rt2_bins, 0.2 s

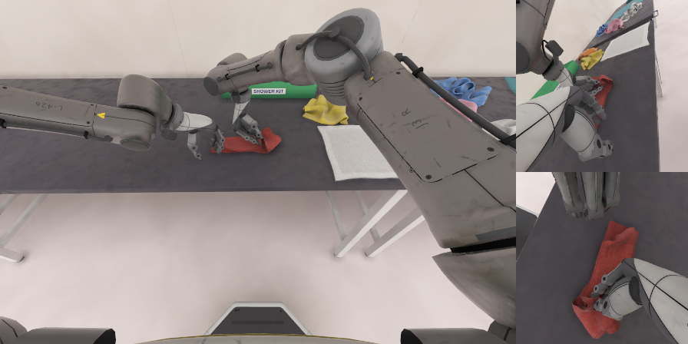R 681 -2 35, -18 -71 -68, 16 66 -74, 0, tips 17 43 134, 30 55 135, 6 60 135, -12 54 132. L 569 151 73, 0 -1 -100, -67 74 0, 40, tips 14 -23 134, 25 -79 135, 6 -79 135, -11 -79 132. Base. Head 0 49. Camera 134 2 480, 66 0 -75, 0 -100 0

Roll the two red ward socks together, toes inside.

0 128 129 128 132 127 128 216 125 104 136 131 146 132 129 138 131 128 138 129 128 128 128 128 128 128 157 128 128 128 128 128 128 128 128 128 128 128 128 128 128 128 128 128
